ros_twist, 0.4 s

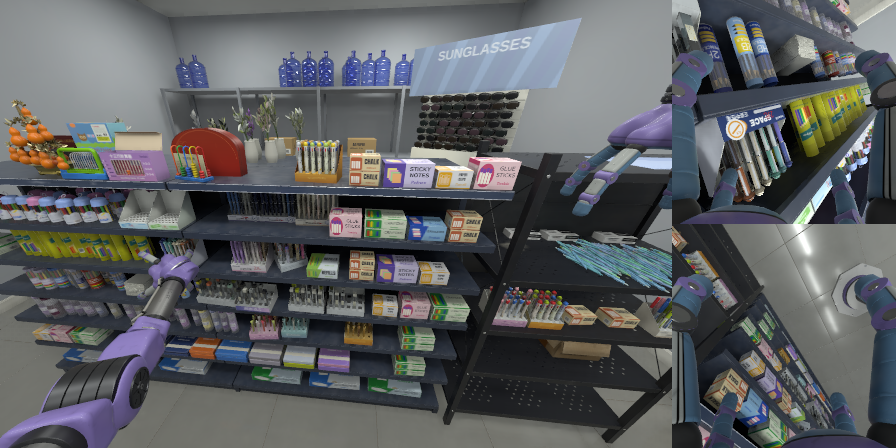R 432 -662 1404, 0 0 -100, 0 100 0, 195, tips 0 -110 179, 109 0 179, 0 109 179, -109 0 179. L 947 539 996, 68 59 -44, -74 57 -37, 195, tips 0 110 179, 110 0 179, 0 -109 179, -110 0 179. Camera 111 -15 1562, 89 -15 -43, -16 -99 0

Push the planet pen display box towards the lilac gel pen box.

right_twist: {linear: {x: 0.000, y: 0.000, z: 0.000}, angular: {x: 0.00, y: 0.00, z: 0.00}}
right_gripper: {position: 0.195}
right_thumb: {thumb_x: 0.000, thumb_y: 0.000, thumb_z: 0.000}
right_index: {index_x: 0.000, index_y: 0.000, index_z: 0.000}
right_middle: {middle_x: 0.000, middle_y: 0.000, middle_z: 0.000}
right_ring: {ring_x: 0.000, ring_y: 0.000, ring_z: 0.000}
left_twist: {linear: {x: 0.000, y: 0.000, z: -0.001}, angular: {x: 0.00, y: 0.00, z: 0.00}}
left_gripper: {position: 0.195}
left_thumb: {thumb_x: 0.000, thumb_y: 0.000, thumb_z: 0.000}
left_index: {index_x: 0.000, index_y: 0.000, index_z: 0.000}
left_middle: {middle_x: 0.000, middle_y: 0.000, middle_z: 0.000}
left_ring: {ring_x: 0.000, ring_y: 0.000, ring_z: 0.000}
